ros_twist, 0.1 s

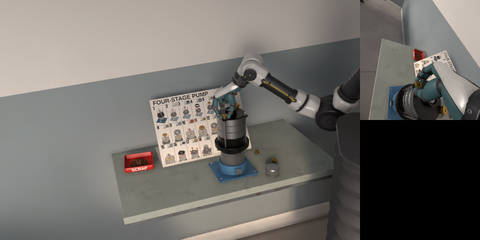R 521 -316 281, 0 1 -100, 100 -3 0, 13, tips 16 33 124, 24 60 125, 6 61 125, -10 43 55, -22 42 51. Base. Camera 247 947 880, 31 -85 -43, -95 -30 -9

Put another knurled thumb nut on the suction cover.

twist: {linear: {x: 0.002, y: 0.003, z: -0.008}, angular: {x: 0.02, y: -0.03, z: -2.03}}
gripper: {position: 0.000}
thumb: {thumb_x: 0.000, thumb_y: 0.000, thumb_z: 0.000}
index: {index_x: 0.000, index_y: 0.000, index_z: 0.000}
middle: {middle_x: 0.000, middle_y: 0.000, middle_z: 0.000}
ring: {ring_x: 0.000, ring_y: 0.000, ring_z: 0.000}
little: {little_x: 0.000, little_y: 0.000, little_z: 0.000}
cmd_vel: {linear: {x: 0.000, y: 0.000}, angular: {z: 0.00}}
